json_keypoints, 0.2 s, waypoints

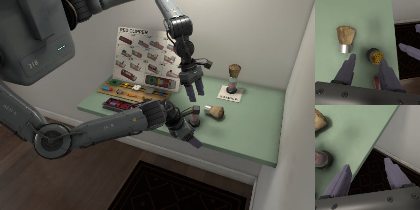R 605 108 48, 43 38 -82, 66 -75 -1, 70. L 560 262 133, 32 -11 -94, -29 -96 1, 48. Camera 802 -512 732, -39 68 -62, 90 44 -8
{"right": {"points": [553.9, 62.2, 146.7, 575.4, 141.9, 48.7, 634.6, 74.1, 47.9]}, "left": {"points": [521.4, 275.0, 246.3, 549.7, 229.3, 133.7, 569.8, 294.7, 133.0]}}

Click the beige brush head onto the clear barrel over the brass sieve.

{"right": {"points": [554.3, 62.0, 147.5, 575.7, 141.8, 49.5, 634.9, 74.0, 48.6]}, "left": {"points": [562.9, 294.6, 231.6, 568.4, 246.6, 113.4, 591.0, 331.1, 112.5]}}
